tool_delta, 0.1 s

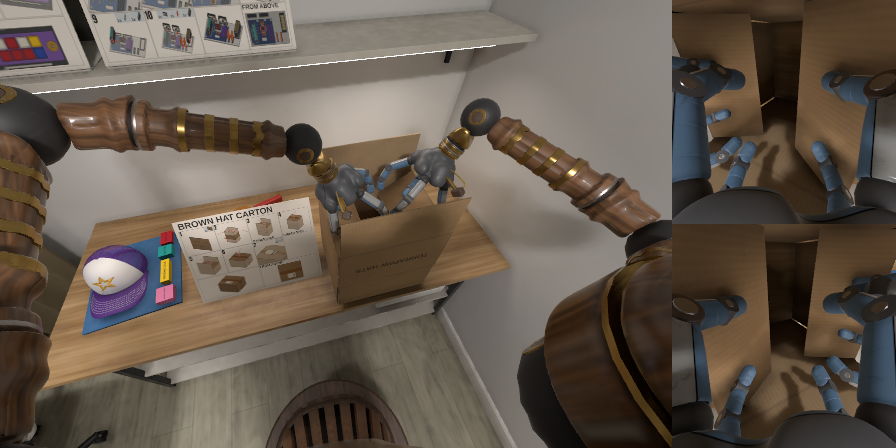R 193 561 532, -49 86 -12, -77 -36 53, 127, tips 0 -73 179, 75 0 179, 0 74 179, -74 -1 179. L 67 561 494, 48 87 12, -43 36 -83, 128, tips 0 73 179, 75 0 179, 0 -75 179, -74 0 179. Base. Camera 876, 0 78 62, 100 0 0

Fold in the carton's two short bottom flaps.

R500501489501498496507t500493500i500500500m500500500r498499500 L499500494499499502505t500506500i499500500m500499500r495502500 B500500500
